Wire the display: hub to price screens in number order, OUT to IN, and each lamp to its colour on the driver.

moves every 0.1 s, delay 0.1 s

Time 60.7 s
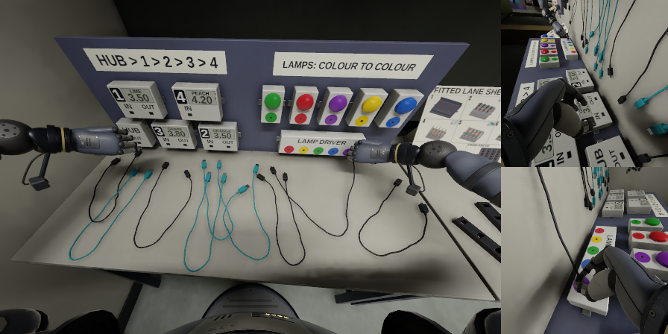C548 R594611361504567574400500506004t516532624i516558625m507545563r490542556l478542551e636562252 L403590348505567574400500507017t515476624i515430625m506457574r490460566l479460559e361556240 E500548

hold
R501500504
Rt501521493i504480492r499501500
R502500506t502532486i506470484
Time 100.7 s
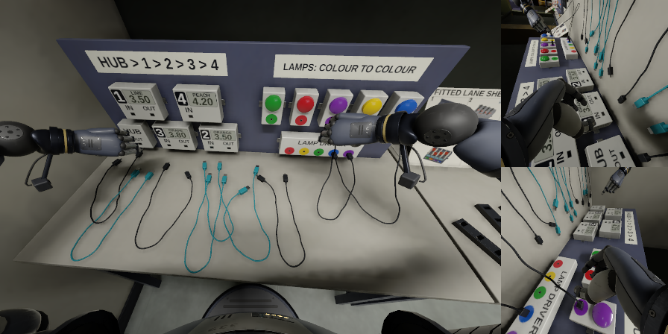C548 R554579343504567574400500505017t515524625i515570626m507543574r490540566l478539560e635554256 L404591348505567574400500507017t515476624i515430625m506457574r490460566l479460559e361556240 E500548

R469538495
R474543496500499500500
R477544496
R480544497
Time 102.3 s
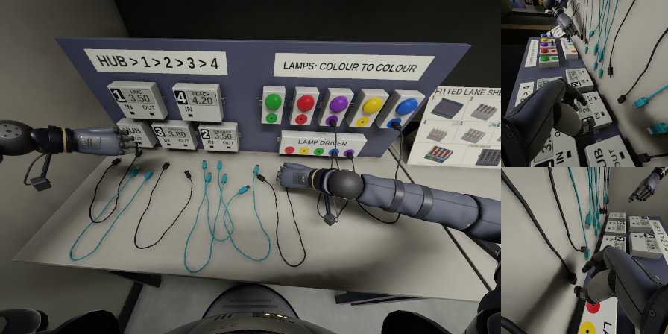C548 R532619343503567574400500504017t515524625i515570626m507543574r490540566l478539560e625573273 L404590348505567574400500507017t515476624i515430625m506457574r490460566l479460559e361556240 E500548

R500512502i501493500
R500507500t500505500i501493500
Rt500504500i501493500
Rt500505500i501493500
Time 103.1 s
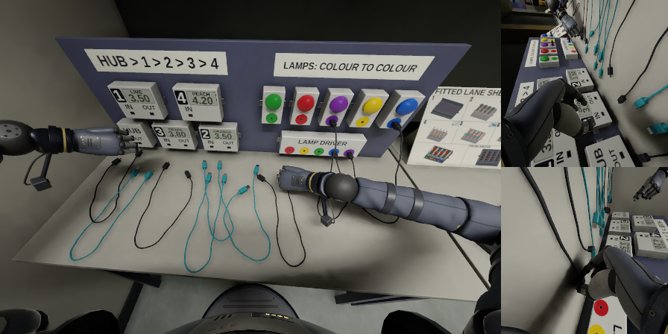C548 R532624344503567574400500504005t515531625i516558626m507543573r490540566l478539559e624576273 L404590348505567574400500507017t515476624i515430625m506457574r490460566l479460559e361556240 E500548

R501499500t501518494i502482493m500500497r500500497l501501497 L502500500
R501491500i502482493m500500497r500500497 L510502499
R500480500t502518494m500500497r500500497l500500498 L521504498
R500466500m500500497r500500497l500500498 L534507497500497501500
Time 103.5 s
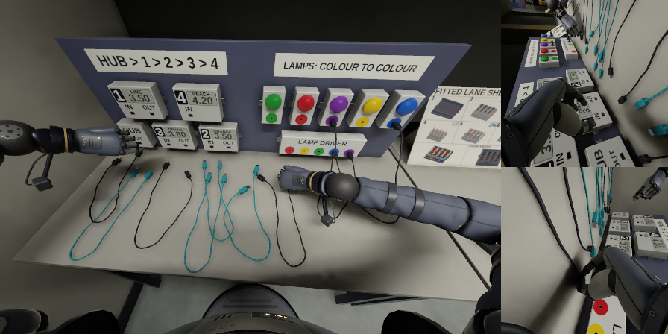C548 R532623344503567574400500504003t515532624i516558626m507543569r490540562l479540555e625575273 L405591348505567574400500507017t515476624i515430625m506457574r490460566l479460559e361556240 E500548

R500456500 L543509497500493501500
R502453500500501500500m500500497r500501497l500501498 L547508497500490500500
R504456499 L546507497500489499500
R508458499 L545508496500488499500
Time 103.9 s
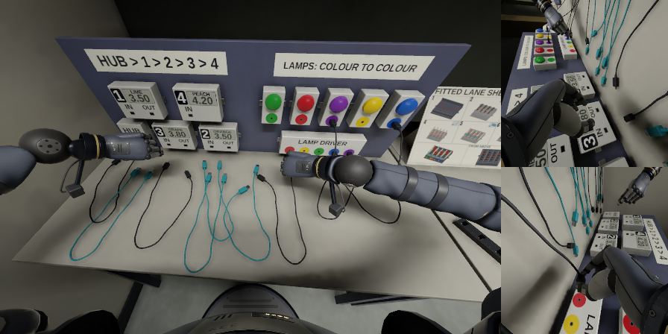C548 R533606344504567574400500505003t515532624i516558626m507543566r490540559l479540553e626567274 L422594347498567574400499498017t515476624i515430625m506457574r490460566l479460559e361560244 E500548

R515459498m500501498r500501499l500501498e509476488 L545508496500487500500
R522460497e510476482 L547508498500487500500
R529460495 L550508498500486500500
R535462494500501500500m500501499r499501499 L553509498500484500500
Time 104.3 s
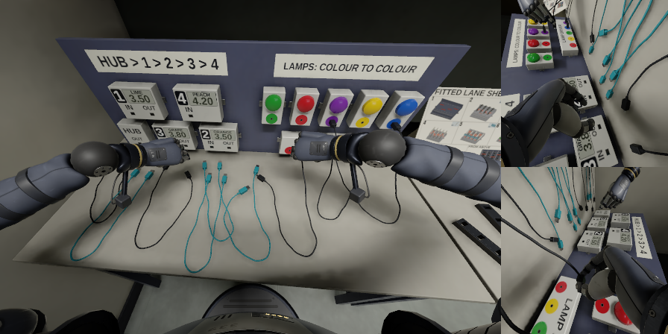C548 R539588343504567574400500505004t515532624i516558626m507544564r490542557l478542551e630558269 L442598346485567572402499480017t515476624i515430625m506457574r490460566l479460559e366572256 E500548

R540465494 L554509498501483500500
R544470493 L555509498501484500500
R548477492 L555509497501485500500
R550483492 L555509497500484500500
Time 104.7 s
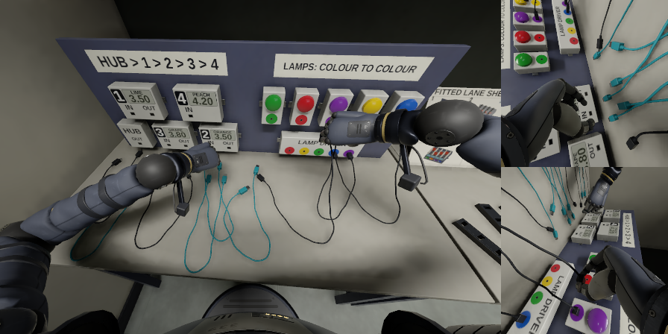C548 R556573340505567574400500506004t515532624i516558626m507545563r490542556l478542551e636553253 L464603344469567567409500458017t515476624i515430625m506457574r490460566l479460559e386593278 E500548

R549488492 L555510497500484501500
R545491492500501500500 L555510498500485501500e574516529
R535493494 L555510498500485500500e573510522
R524494496 L554510497501486500500e570506514
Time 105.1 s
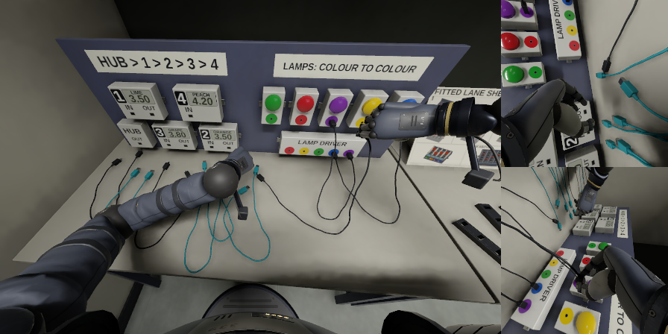C548 R576567337505567574400500507004t515532624i516558626m507545563r490542556l478542551e638552236 L487607343454567558422499438017t515476624i515430625m506457574r490460566l479460559e417604293 E500548

R511497498 L551513497501490500500e561504506
R503499500 L545515499500494500500e548502501
L531516501500497500500
L517515502
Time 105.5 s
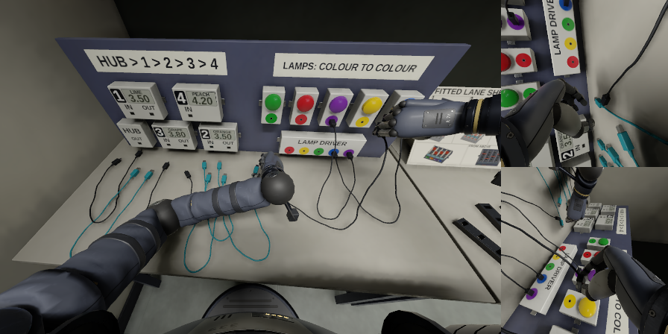C548 R583565336505567574400500507004t515532624i516558626m507545563r490542556l478542551e638552233 L509612342445567550433499426017t515476624i515430625m506457574r490460566l479460559e444606297 E500548

L506510501
hold
hold
L500500500
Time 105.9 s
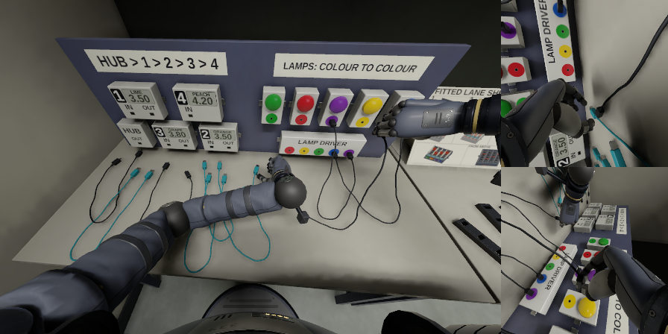C548 R583565336505567574400500507004t515532624i516558626m507545563r490542556l478542551e638552233 L513616343444567549433500425017t515476624i515430625m506457574r490460566l479460559e448607296 E500548

L499501501
L497504502499502499500
L495508503499503498500
Rt504518494r500501500 L494511503498503498500
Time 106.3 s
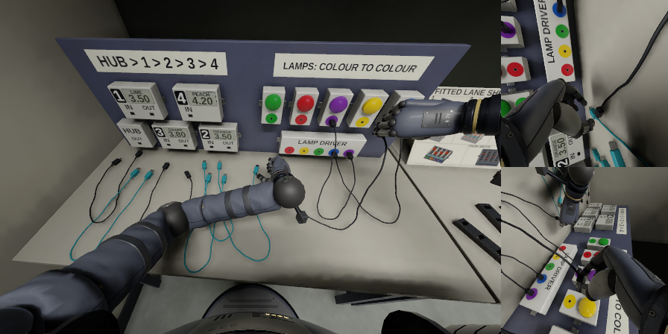C548 R583565336505567574400500507004t515532624i516558626m507545563r490542556l478542551e638552233 L513617343445567550433500426017t515476624i515430625m506457574r490460566l479460559e447607296 E500548

L494513503498503498500t500496500i500504500
L496513502
L498512501i500504500
Lt500497500i500505500
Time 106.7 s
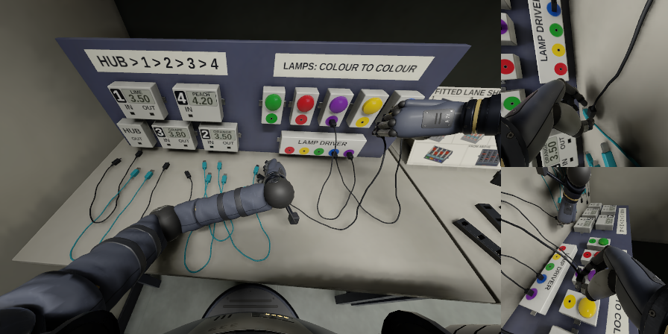C548 R583565336505567574400500507004t517532624i516558626m507545563r490543556l478542551e638552233 L511623344449570550430500429013t515473624i515433625m506457574r490460566l479460559e442609294 E500548

hold
L500500500t500497500i500505500
Lt500497500i500505500
Rt501518494 Li500505500
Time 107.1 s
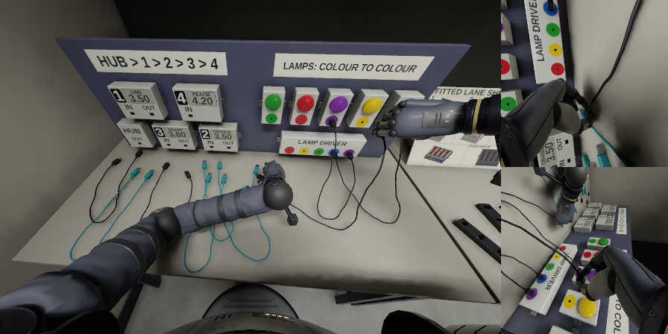C548 R583565336505567574400500507004t517532624i516558626m507545563r490543556l478542551e638552233 L511624344449570550430500429008t515470624i516437626m506457574r490460566l479460559e442610293 E500548

Lt500497501i501506500
R501501501 L500498500500501500500t500497499i501505498
R503505506 L499490500500504500500t501490497i502510496m500500497r500499498l500500498
R506510513 L499481500500507500500t501484494i502515493r500500497
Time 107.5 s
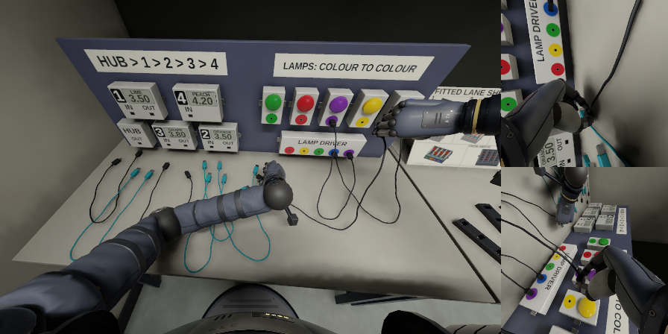C548 R583566336505567574400500507004t516532624i516558626m507545563r490543556l478542551e638552233 L511624344449570551429500429005t515469625i516441626m506457574r490460566l479460559e442610293 E500548

R510516522 L499469499501510500500t501483494m501500497r500500497l501500497
R513520529 L499460499501514500500t502483495i503515495m501500497r500500497e487483514
R513521533 L499454499500516500500m500500497r500500497l501500498e486479516
R512518533 L501452499500517500500m500500497r500500497l500500498e490477515
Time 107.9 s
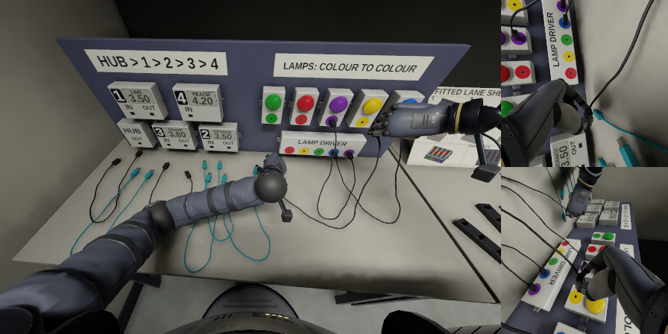C548 R587572345505567574400500507004t516532624i516558626m507545563r490543556l478542551e638552238 L511611344457569559419501441004t515468624i516442625m507457571r490460563l479460556e437605297 E500548

R508511527 L509452497501517500500t502485495i502517494m500500497r500500497l500500498
R504504519 L517455495501517500500
R501500509 L525460493500517500500m500500497r500499497l500499498
L531464493500518501500
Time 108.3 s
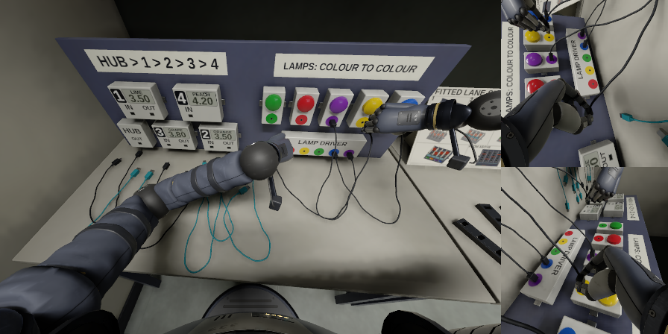C548 R591577356505567574400500507004t516532624i516558626m507545563r490543556l478542551e637554248 L515591343474568568407501463003t515467624i517442626m507456567r490460559l479460554e436595304 E500548

L534465493501518500500m500500497l500499498
L534466493501517500500
R500500500 L532468493501516500500t503484495m500499498r499499499l500499499
L529471494501515500500e513473510
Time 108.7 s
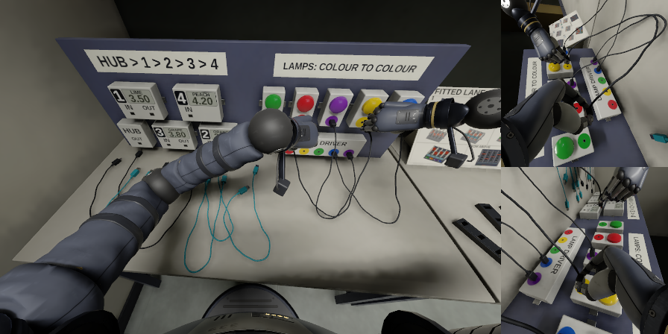C548 R591577357505567574400500507004t516532624i516558626m507545563r490543556l478542551e637554248 L530576341492568573401500489004t515468624i517442626m507456564r490459557l479459552e445586309 E500548

L522478495500512500500e506473509
L514485497500508500500r500498499e502480506
L507493499
L502498500500501499500
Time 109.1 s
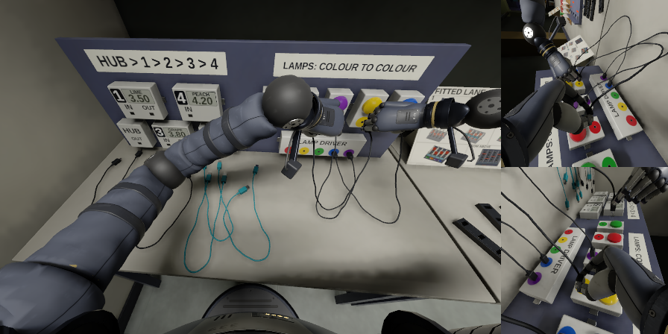C548 R591577357505567574400500507004t516532624i516558626m507545563r490543556l478542551e636554248 L541566339504567574400499506004t516468624i517442626m507455563r490458556l478458551e449575312 E500548

hold
L499500500
Rt500518494
hold
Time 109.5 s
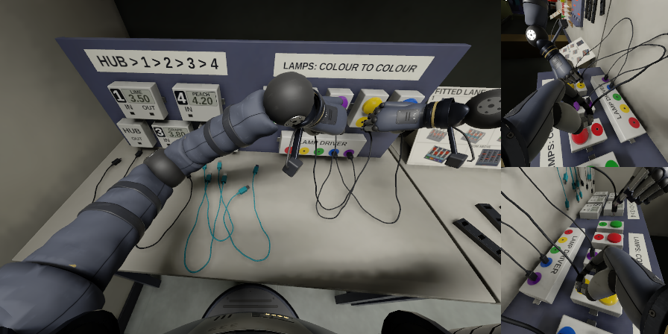C548 R591577357505567574400500507004t516532624i516558626m507545563r490543556l478542551e637554248 L541566339506567574400500507004t516468624i517442626m507455563r490457556l478458551e449575312 E500548

R499499501
R499499503
R499499504
R499499505
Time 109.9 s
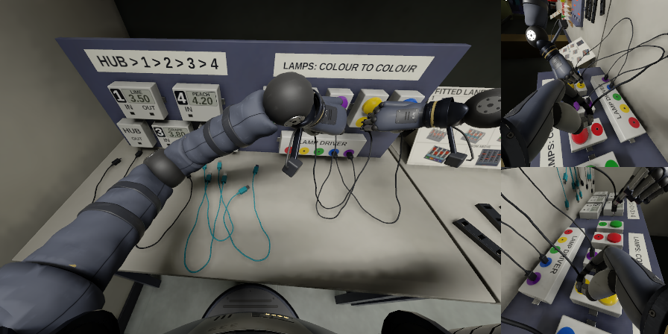C548 R590577358505567574400500507004t515533624i516558626m507545563r490543556l478542551e636554249 L541566339506567574400500507004t516468624i517442626m507455563r490457556l478458551e449575312 E500548

R500500505
R501500505
R501500505
R502500505
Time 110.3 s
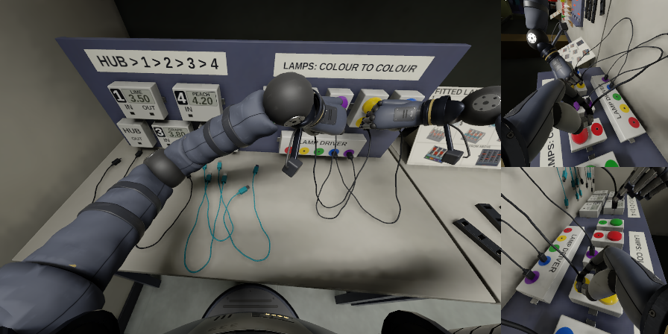C548 R591577360505567574400500507004t515533624i516558626m507545563r490543556l478542551e636554251 L541566339506567574400500507004t516468624i517442626m507455563r490457556l478458551e449575312 E500548

R502500505
hold
hold
hold
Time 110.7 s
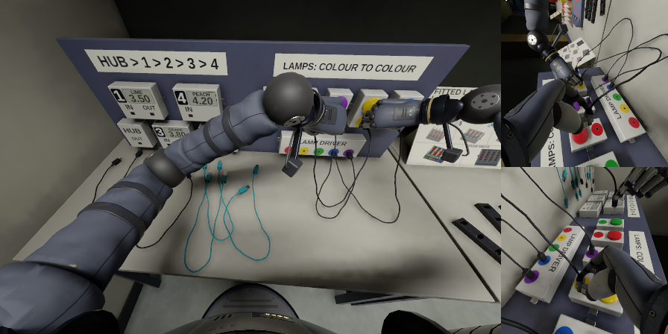C548 R591577361505567574400500507004t516533624i516558626m507545563r490543556l478542551e636554252 L541565339506567574400500507004t516468624i517442626m507455563r490457556l478458551e449575313 E500548

R502501506t502521492i504478491l500500501
R503501509t504532486i506468484m500499501 Lt504484495i502516494
R503501510t504536482i508465480
R504502510i508464480e499497506
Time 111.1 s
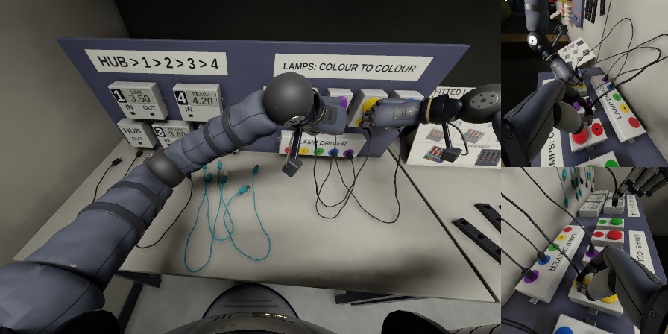C548 R591577362505567574400500506003t516533624i516558626m507545563r490543556l478542551e636554253 L541565339506567574400500507004t516468624i517442626m507455563r490457556l478458551e449575313 E500548

R505502512t503535483m500501499l501500500
R506502513
R506503515
R507503516
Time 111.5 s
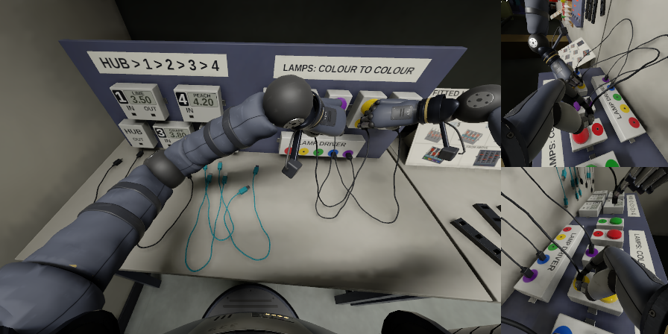C548 R591578363504568574400500506003t518534624i516559626m507545563r490543556l478542551e636554255 L541566339506567574400500507004t518468624i517442626m507455563r490457556l478458551e449575314 E500548

R508503516
R509502516
hold
R508503516 Lt501484495
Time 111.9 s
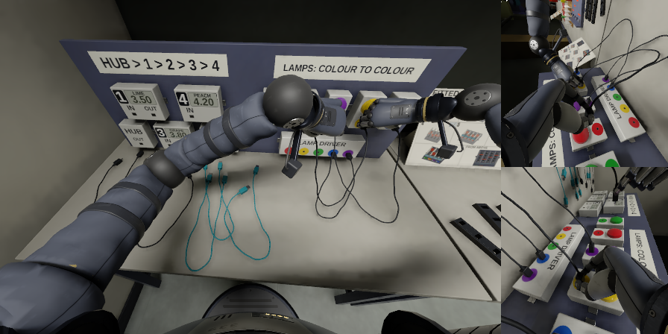C548 R592578365504568573400500505002t519535623i516559626m507546563r490543556l478542551e635555258 L541566339506567574400500507004t518468624i517442626m507455563r490457556l478458551e450575314 E500548

hold
hold
hold
R506503510
